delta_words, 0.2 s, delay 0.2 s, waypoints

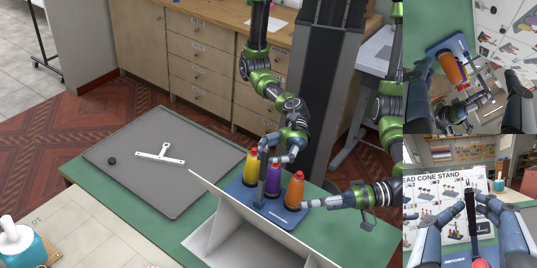R 180 751 820, -73 0 -68, -68 0 73, 18, tips 0 -18 144, 12 18 147, -12 18 147. L 311 829 715, -71 62 34, -69 -53 -49, 126, tips 0 75 145, 12 -74 147, -12 -74 147. Base. Camera 1787, 0 63 77, 100 0 0

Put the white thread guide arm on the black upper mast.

R up 16 ccw 1 open 13t500493501i500506500m500507500 L right 0 B501500500
